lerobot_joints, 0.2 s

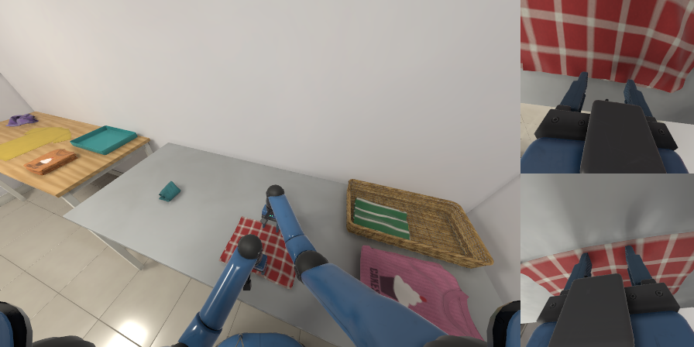R joints -16 34 60 5 -100 37, 584 -55 815, -13 5 -99, -35 -94 0, 60. L joints -33 0 116 -1 -110 12, 382 22 849, 10 -4 -99, -35 -94 0, 64. Torso joints 667. Base. Head 0 42. Camera 112 0 1601, 74 0 -67, 0 -100 0
{"right_j1.pos": -15.7, "right_j2.pos": 34.2, "right_j3.pos": 59.5, "right_j4.pos": 4.6, "right_j5.pos": -100.0, "right_j6.pos": 36.6, "right_grip.pos": 64, "left_j1.pos": -33.3, "left_j2.pos": -0.4, "left_j3.pos": 115.7, "left_j4.pos": -1.1, "left_j5.pos": -109.6, "left_j6.pos": 12.4, "left_grip.pos": 69, "t1.pos": 667.5, "forward.pos": 0.0, "left.pos": 0.0, "turn_left.pos": 0.0, "pan.pos": -0.1, "tilt.pos": 42.0}

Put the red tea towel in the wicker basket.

{"right_j1.pos": -15.7, "right_j2.pos": 34.4, "right_j3.pos": 58.7, "right_j4.pos": 4.5, "right_j5.pos": -99.5, "right_j6.pos": 36.5, "right_grip.pos": 64, "left_j1.pos": -33.2, "left_j2.pos": -0.1, "left_j3.pos": 114.7, "left_j4.pos": -1.2, "left_j5.pos": -109.7, "left_j6.pos": 12.8, "left_grip.pos": 78, "t1.pos": 667.3, "forward.pos": 0.0, "left.pos": 0.0, "turn_left.pos": 0.0, "pan.pos": 0.0, "tilt.pos": 42.0}
